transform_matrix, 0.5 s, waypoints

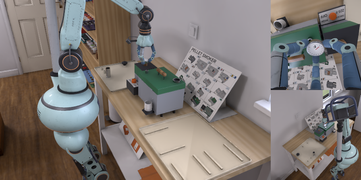R 378 -82 261, 0 1 -100, 71 70 1, 35, tips 0 -26 146, 22 13 146, -22 13 145. Base. Camera -185 -1200 786, 36 79 -50, 91 -41 -1
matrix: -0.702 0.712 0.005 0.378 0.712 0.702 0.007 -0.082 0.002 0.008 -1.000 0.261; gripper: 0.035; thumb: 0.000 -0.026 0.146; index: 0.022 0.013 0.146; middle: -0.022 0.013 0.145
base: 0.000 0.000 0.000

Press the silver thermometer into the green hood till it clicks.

matrix: -0.702 0.712 -0.005 0.383 0.712 0.702 -0.006 -0.100 -0.001 -0.007 -1.000 0.249; gripper: 0.020; thumb: 0.000 -0.012 0.140; index: 0.005 0.001 0.137; middle: -0.005 0.002 0.138
